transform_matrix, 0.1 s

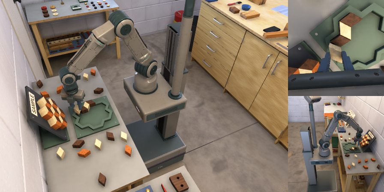R 515 77 82, 0 0 -100, -87 50 0, 30. Base. Camera 532 963 993, -31 -64 -71, -91 42 2
matrix: -0.499 -0.866 0.002 0.515 -0.866 0.499 0.001 0.077 -0.002 -0.001 -1.000 0.082; gripper: 0.030
base: 0.000 0.000 0.000

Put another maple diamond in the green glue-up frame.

matrix: -0.498 -0.867 0.002 0.515 -0.867 0.498 0.001 0.077 -0.002 -0.001 -1.000 0.080; gripper: 0.022
